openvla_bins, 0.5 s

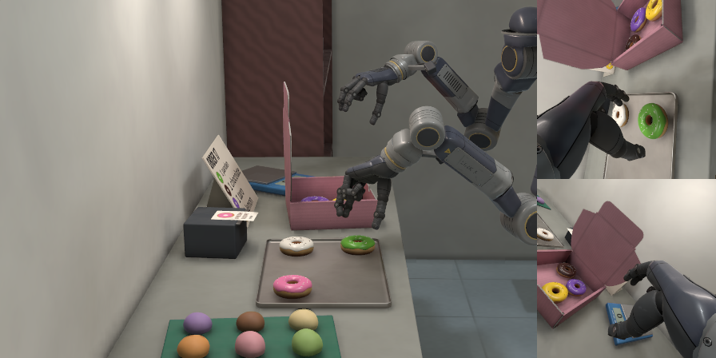R 228 -166 2169, -39 92 4, -81 -32 -49, 80, tips 15 -1 124, 24 94 126, 6 94 125, -10 40 66, -21 39 59. L 187 77 1769, -29 95 4, 61 22 -76, 81, tips 15 1 124, 24 -95 126, 6 -95 125, -10 -40 66, -21 -39 59. Base. Camera 618, -2 -97 -26

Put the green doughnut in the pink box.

128 128 128 128 128 128 213 128 128 128 128 128 128 128 128 128 128 128 128 128 128 128 127 140 133 128 128 128 217 128 128 128 128 128 128 128 128 128 128 128 128 128 128 128 128 128 128
